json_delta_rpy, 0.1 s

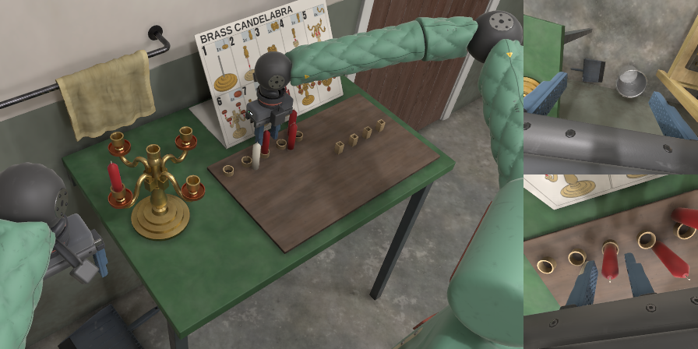R 757 -145 76, 0 0 -100, -5 -100 0, 37. L 499 470 297, 0 0 -100, 0 100 0, 110. Base. Camera 21 532 1019, 50 -46 -74, -62 -79 7

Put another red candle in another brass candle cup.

{"right": {"position": {"x": -0.2, "y": -0.4, "z": -0.1}}}
